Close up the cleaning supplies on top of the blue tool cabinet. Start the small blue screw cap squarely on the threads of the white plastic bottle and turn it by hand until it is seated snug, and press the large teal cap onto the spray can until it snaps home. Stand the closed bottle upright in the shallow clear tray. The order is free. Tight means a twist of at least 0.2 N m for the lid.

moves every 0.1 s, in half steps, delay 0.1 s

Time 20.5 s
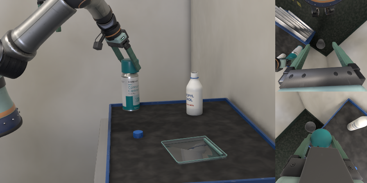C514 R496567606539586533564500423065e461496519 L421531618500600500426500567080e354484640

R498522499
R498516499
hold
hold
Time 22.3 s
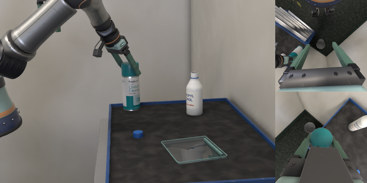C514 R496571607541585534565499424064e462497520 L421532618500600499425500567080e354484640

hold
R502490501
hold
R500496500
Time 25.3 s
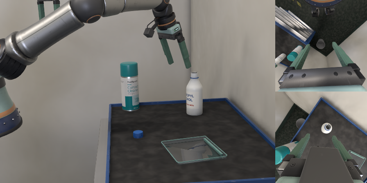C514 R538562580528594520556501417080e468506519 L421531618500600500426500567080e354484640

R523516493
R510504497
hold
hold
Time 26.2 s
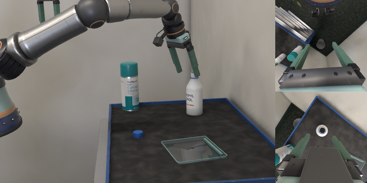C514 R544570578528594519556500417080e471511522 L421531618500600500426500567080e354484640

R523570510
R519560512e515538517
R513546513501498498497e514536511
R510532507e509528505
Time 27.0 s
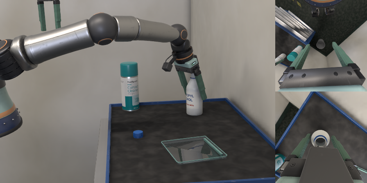C514 R550589581528594520556500417074e476522528 L421531618500600500426500567080e354484640

hold
R500500500500500500497
hold
R500500500500500500497
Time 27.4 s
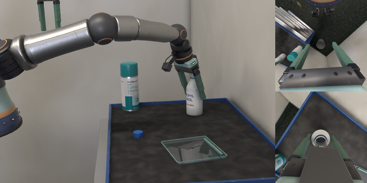C514 R550589581528594520556500417068e476522527 L421531618500600500426500567080e354484640

hold
R500500500500500500497
hold
R500500500500500500497
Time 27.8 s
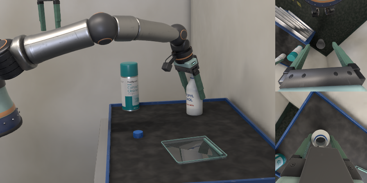C514 R550589581528594520556500417062e476522527 L421531618500600500426500567080e354484640

hold
R500500500500500500497
hold
R500500500500500500497
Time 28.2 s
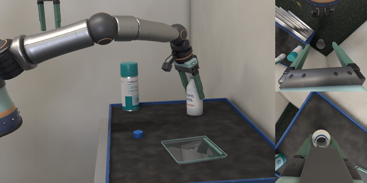C514 R550589581528594520556500417056e476522527 L421531618500600500426500567080e354484640

hold
hold
hold
R494476501500500500497 L513514487490482507500
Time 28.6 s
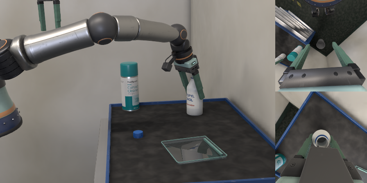C514 R550589581529594519556500417055e476522527 L421531618500600500426500567080e354484640

R482452501 L525528474481464515500
R451450498500498500500 L532536469475456516500
R418464495499492502500 L533536467472456514500
R399480493499490502500 L534534466471456511500
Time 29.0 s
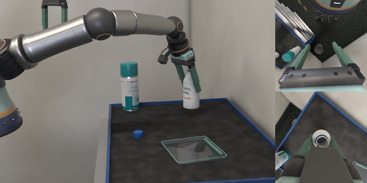C514 R545582581528594519556500417055e474518523 L425536614492599486413500549080e361489639

R398496495500492500500e481504427 L537534465471454508500
R395502495500492500500 L537534465470454507500
R395500495500490503500 L538532466469456504500e506522522
R395500495499490502500 L540532468469456501500e498518526
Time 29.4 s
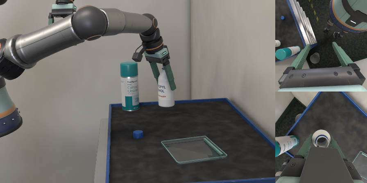C514 R522580580528594521562500422055e469517507 L433544606494592462401500516080e367496643

R395500495499490502500 L542532469468454498500
R397504496499490502500 L542530469469456494500
R398510495500490503500 L543532470469454491500
R421524495 L545530471470454490500
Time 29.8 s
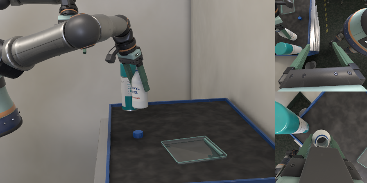C514 R500580580526594523568499427055e466521497 L442551599511581442402500482080e366500649

R447538497 L546528473471456488500
R473536499 L548530474471456485500
R491526498 L547530475473456482500
R497520500 L545530477475454480500
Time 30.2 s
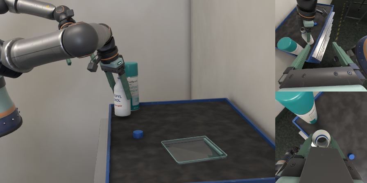C514 R487587579525594524569500428055e466526494 L452558592538564434414500449080e363505656

R500518500 L546532480476454479500
L546532483478454476500
L545534484482454474500
L541536489484454472500e543556487
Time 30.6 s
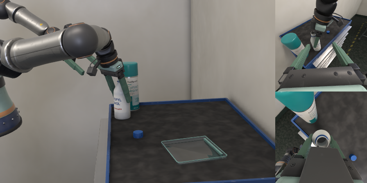C514 R487589579525594524570500428055e466526494 L462565587569545443436500423080e366510658

L536538492485458473500e545572487
L528544496492472484500
L518542496
L511528499
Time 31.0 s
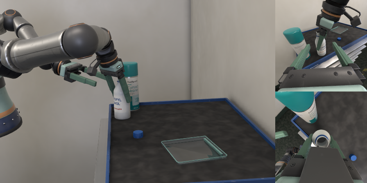C514 R487589579525594524570500428055e466526494 L469574585589527462460500408080e375523655

hold
hold
hold
hold
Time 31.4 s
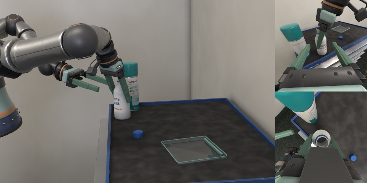C514 R487589579525594525570500428055e466527494 L470578585589526463461500408080e376526654

hold
hold
L503500502
hold
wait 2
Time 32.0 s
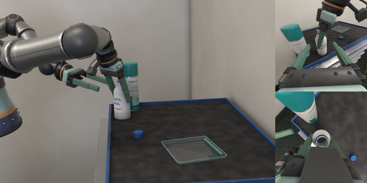C514 R487589579525594525570500428055e466527494 L470578585589526463461500408080e376526654

R501506498
R501502498499500502521
hold
hold
hold
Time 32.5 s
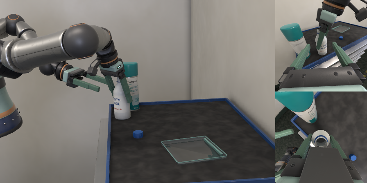C514 R487589579525594524570500428066e466526494 L470578585589526463461500408080e376526654

hold
hold
hold
hold
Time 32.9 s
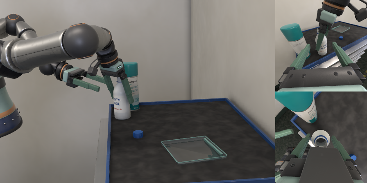C514 R487589579525594524570500428076e466526494 L470578585589526463461500408080e376526654

R493474492 L519516492
R488448483 L539530482
R492436461498500503500 L554532476
R499440439494504505500 L557526476
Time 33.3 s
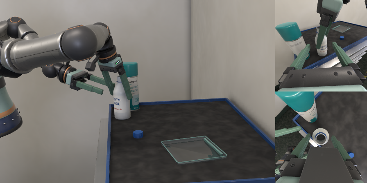C514 R485584577525594524570500428076e465528492 L475581583589526462461500408080e379530651

R514464420490506510500 L557522476
R527496410486508515494e491592483 L551516479498500499496
R534520407485510516500 L541512483
R535530408483510515485e483566489 L526508490
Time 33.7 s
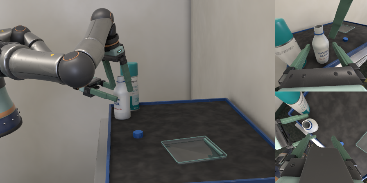C514 R488576561518597518567501426074e463545487 L487586578589526462461500408078e385538643

R537534410483508515500e479540484
R537536410485510516489e479518481 L503500500
R533542417486510515500e479504479
R531548428487508513500e480492477
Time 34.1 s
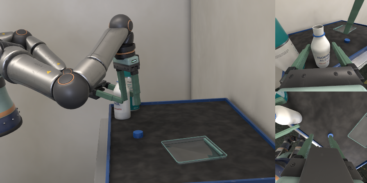C514 R495583541506600506561501421050e458556484 L490587577589526462461500408076e387541640

R521546453492506507500e485492483
R510538480496502502500e489498489 L500500500
R504524495 L500500500
R501512498
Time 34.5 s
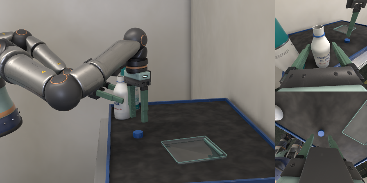C514 R499592530500600501558501418050e455555480 L491587577589526462461500408076e387541640

hold
hold
R500500500
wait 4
L498500499
hold
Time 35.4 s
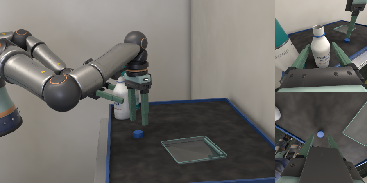C514 R499594530500600500558500419050e454555480 L490587576589526462461500408076e387541640

hold
hold
R496524499 L500500500500500500496
R491546498500500500495
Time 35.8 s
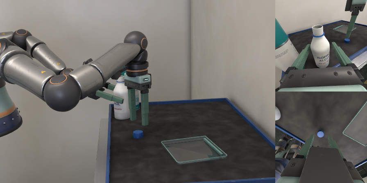C514 R499594530500600500558500418050e454555480 L490587576589526462461500408076e387541640

R494548498 L500500497500500500495
R497538498500500500495
R498522499
hold
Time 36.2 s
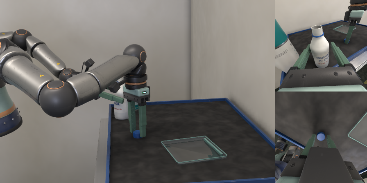C514 R498604530500600500558500419040e452559478 L490587576589526462461500408068e387541639

hold
R500500500500500500495 L500500500500500500495
hold
R500500500500500500495 L500500500500500500495
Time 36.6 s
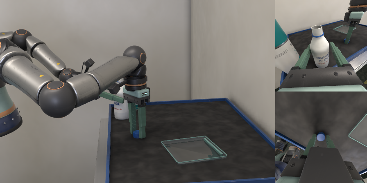C514 R498604530500600500558500419035e452559478 L490587576589526462461500408063e387541639

hold
R500500500500500500495 L500500500500500500495
hold
R500500500500500500495 L500500500500500500495
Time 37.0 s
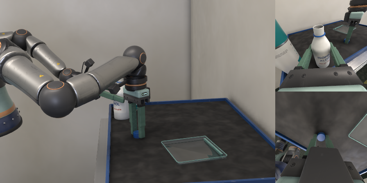C514 R498604530500600500558500419029e452559478 L490587576589526462461500408054e387541639

hold
L500500500500500500495
hold
hold
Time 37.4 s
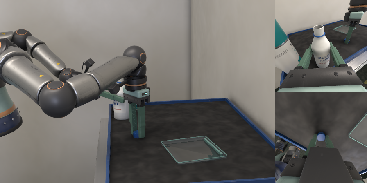C514 R498604530500600500558500419029e452559478 L490587576589526462461500408053e387541639

R500468503
R502436507
R500416520500502500500
R498408536
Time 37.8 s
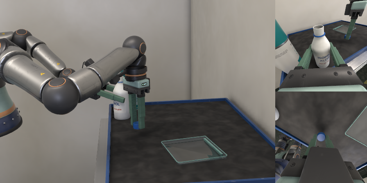C514 R498595531500600500558500418029e453557479 L490587576589526462461500408053e387541639

R494410556499502502500
R491422571
R488432581500504500500
R486440590
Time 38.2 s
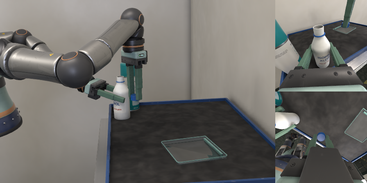C514 R497576544500600499556499417029e462543486 L490587576589526462461500408053e387541639

R484448593502502501500e528420559
R480454595502502501500e524430567
R475466594502502501500
R471476594502504501500
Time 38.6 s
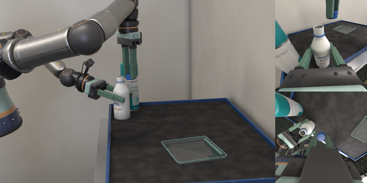C514 R493565565500600499555500416029e468525499 L490587576589526462461500408053e387541639

R471492574
R476504547
R486504525
R494502511
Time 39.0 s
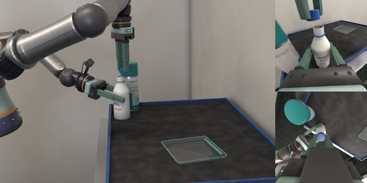C514 R488563579500600500553500415029e470515511 L490587576589526462461500408053e387541639

hold
hold
hold
hold
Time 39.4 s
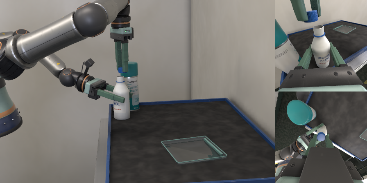C514 R488564580500600500553500415029e470515512 L490587576589526462461500408053e387541639

hold
hold
hold
R493504492
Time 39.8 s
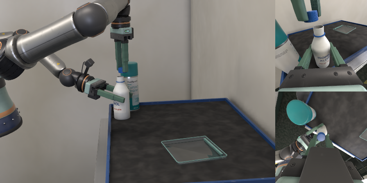C514 R488564580500600500553500416029e470515512 L490587576589526462461500408053e387541639

R488508486
R488510486
R495508491
R498508496
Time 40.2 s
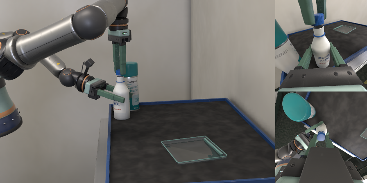C514 R486565577500600500554500416029e470516509 L490587576589526462461500408053e387541639

R498510499500496500500
R500512500500482500500
R500510500500468500500
R500506500500462500500
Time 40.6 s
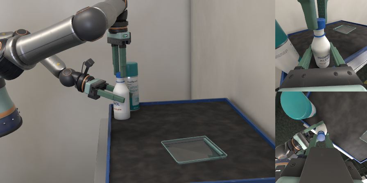C514 R485567577500600500561500421029e470517509 L490587576589526462461500408053e387541639

R500502500500462500500
R500502500500460500500
R500502500501464498500e503510500
R500500500501478498500
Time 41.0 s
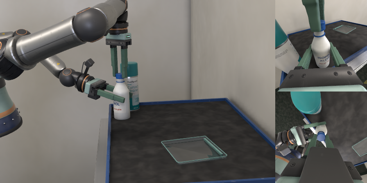C514 R485568577500600500582500442029e470518509 L490587576589526462461500408053e387541639

R501500498500492500500
hold
R500500500
hold
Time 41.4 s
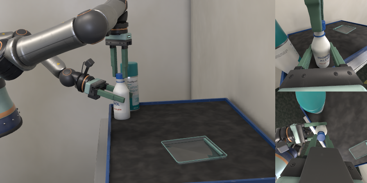C514 R485568577500600500585500448029e471519508 L490587576589526462461500408053e387541639

R500506500
R500512500500508500500
R500510500500542500500
R500506500499580502500
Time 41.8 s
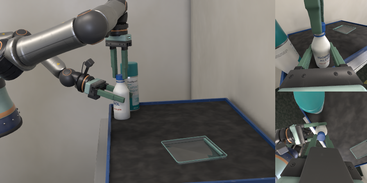C514 R485569577500600500582500442029e471519508 L490587576589525462461500408053e387541639

R500506500499600502500
R500506500499602502500e500500500
R500506500499602502500
R500506500499602502500
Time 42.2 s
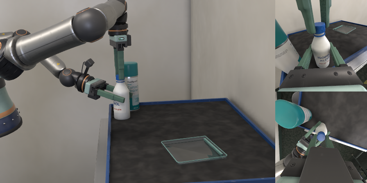C514 R485569577500600500523500403029e470518508 L490587576589525462461500408053e387541639

R501506498499606502500
R501506498499604502500e500498500
R501506498499606502500
R501506498499604502500
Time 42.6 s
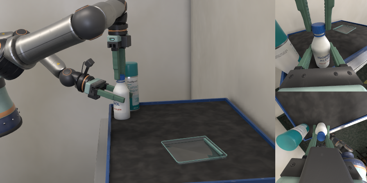C514 R485569577500600500448500415029e470516508 L490587576589526462461500408053e387541639

R501506498499604502500
R501506498499604502500e499496502
R501506498499602502500
R501506498499604502500
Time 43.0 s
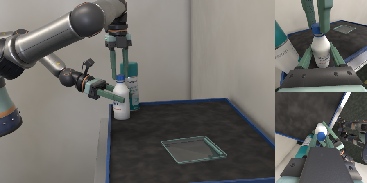C514 R486569577501600500403501475029e469515509 L490587576589526462461500408053e387540639

R501506498499604502500e498496499
R501506498499604502500
R501506498500604503500
R501506498502604501500
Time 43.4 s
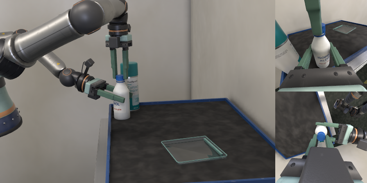C514 R486570577500600500413500550029e469513509 L490587576589526462461500408053e387541639

R501506498499604502500e496494499
R501506498499602502500
R501506498499606502500
R500506497500604500500e495492496
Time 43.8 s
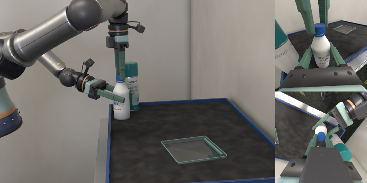C514 R486570577500600500473500596029e467511509 L490587576589526462461500408053e387541639

R500506497500604500500
R501506498500600503500
R501506498499586502500
R501506498500574500500e497494500
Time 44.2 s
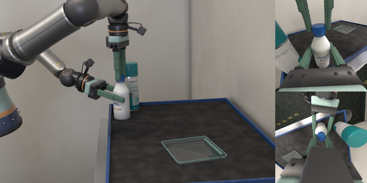C514 R486570577500600500545500590029e466508509 L490587576589525462460500408053e387541640

R500504497500560500500
R501504498500546500500
R500504500499526502500
hold
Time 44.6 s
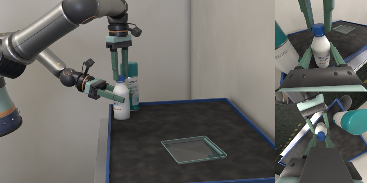C514 R486570577500600500574500567029e465506509 L490587576588525461460500409053e387541640

R500504500500506500500
hold
hold
L500500500502496501525
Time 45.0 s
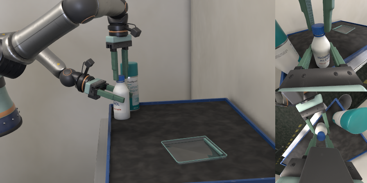C514 R486570577500600500575500566029e465506509 L490587576589525461460500408053e387541640

hold
hold
hold
L502500501500500500500
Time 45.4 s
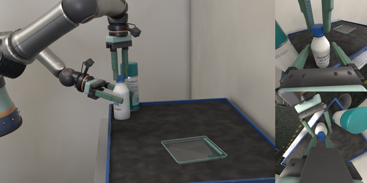C514 R486570577500600500576500565029e465506509 L490587576589526462461500408078e387540639

hold
L498500503
L476492512
R500500500 L451482521
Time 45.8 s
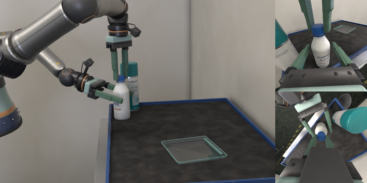C514 R486570577500600500576500565029e465506509 L489587576589526462461500408078e387540640

L438474525
R500496497 L431468528
R503472492 L431462528
R511448483 L434458527
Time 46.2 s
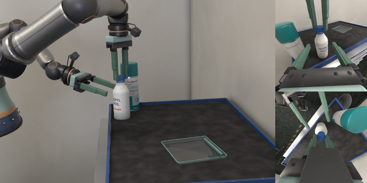C514 R486569576500600499576500565029e465506509 L475580582589526463461500408078e381531650

R529452456 L443458524
R545470426e497538448 L455464519
R556488411 L477478507
R558500408
